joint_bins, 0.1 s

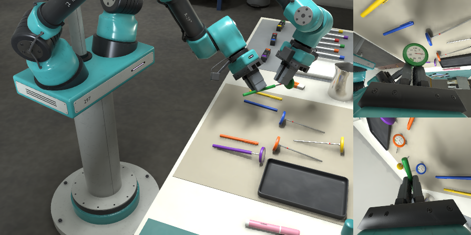R joints -23 49 113 -118 43 60, 685 33 122, 72 -12 -68, -61 35 -71, 8. L joints -10 57 62 7 73 -110, 733 99 132, -22 -41 -88, 87 -49 1, 8. Camera 1031 -945 750, -44 67 -59, 84 55 1

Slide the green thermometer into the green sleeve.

128 128 128 128 128 128 0 128 128 128 128 128 128 0
